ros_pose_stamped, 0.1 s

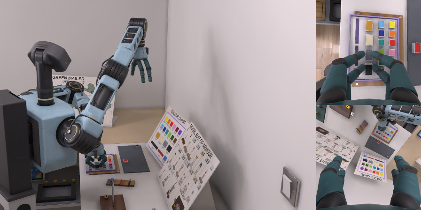R 472 -33 463, 0 0 -100, 0 100 0, 112, tips 19 -66 131, 19 66 131, -19 66 131, -19 -66 131. L 336 106 33, 27 35 -89, 88 -47 9, 14, tips 19 15 131, 19 -15 131, -19 -15 131, -19 16 132. Base. Camera -627 -1516 931, 60 73 -31, 78 -63 2
right_pose: {position: {x: 0.4724, y: -0.0330, z: 0.4634}, orientation: {x: 0.000, y: -1.000, z: 0.001, w: 0.001}}
right_gripper: {position: 0.1117}
right_thumb: {thumb_x: 0.0186, thumb_y: -0.0659, thumb_z: 0.1311}
right_index: {index_x: 0.0186, index_y: 0.0657, index_z: 0.1312}
right_middle: {middle_x: -0.0186, middle_y: 0.0657, middle_z: 0.1312}
right_ring: {ring_x: -0.0186, ring_y: -0.0658, ring_z: 0.1312}
left_pose: {position: {x: 0.3363, y: 0.1057, z: 0.0329}, orientation: {x: -0.829, y: -0.511, z: -0.215, w: 0.081}}
left_gripper: {position: 0.0137}
left_thumb: {thumb_x: 0.0186, thumb_y: 0.0149, thumb_z: 0.1308}
left_index: {index_x: 0.0186, index_y: -0.0151, index_z: 0.1309}
left_middle: {middle_x: -0.0186, middle_y: -0.0147, middle_z: 0.1311}
left_ring: {ring_x: -0.0186, ring_y: 0.0163, ring_z: 0.1318}
base: {forward: 0.0000, left: 0.0000, turn_left: 0.000}

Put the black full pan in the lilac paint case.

right_pose: {position: {x: 0.4725, y: -0.0330, z: 0.4634}, orientation: {x: 0.000, y: -1.000, z: 0.001, w: 0.001}}
right_thumb: {thumb_x: 0.0186, thumb_y: -0.0658, thumb_z: 0.1312}
right_ring: {ring_x: -0.0186, ring_y: -0.0657, ring_z: 0.1312}
left_pose: {position: {x: 0.3351, y: 0.1045, z: 0.0323}, orientation: {x: -0.828, y: -0.511, z: -0.215, w: 0.080}}
left_gripper: {position: 0.0135}
left_thumb: {thumb_x: 0.0186, thumb_y: 0.0146, thumb_z: 0.1315}
left_index: {index_x: 0.0186, index_y: -0.0153, index_z: 0.1310}
left_middle: {middle_x: -0.0186, middle_y: -0.0099, middle_z: 0.1292}
left_ring: {ring_x: -0.0186, ring_y: 0.0082, ring_z: 0.1287}
base: {forward: -0.0001, left: 0.0001, turn_left: 0.000}
